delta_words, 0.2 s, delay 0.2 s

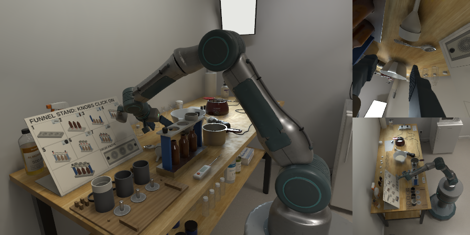R -115 345 1008, 21 66 72, -97 2 26, 74. Base. Camera 484, -1 29 96, 100 4 0

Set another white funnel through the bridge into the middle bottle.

R right 18 away 5 tipnear 16 cw 4 tipleft 1 B500500500
